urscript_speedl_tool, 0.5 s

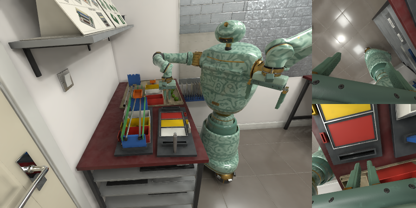R 50 481 913, 0 100 -2, -100 0 1, 17. L 448 343 572, -1 100 0, -62 0 78, 110. Base. Camera 592, -3 50 87, 100 6 0

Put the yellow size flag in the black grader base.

speedl(in_tool([-0.269, 0.114, -0.005, -0.01, 0.00, -0.03]), a=5) # right
rq_move(216) # right
speedl(in_tool([0.000, 0.000, 0.000, 0.00, 0.00, 0.00]), a=5) # left
rq_move(0) # left
set_base([0.000, 0.000, 0.000])
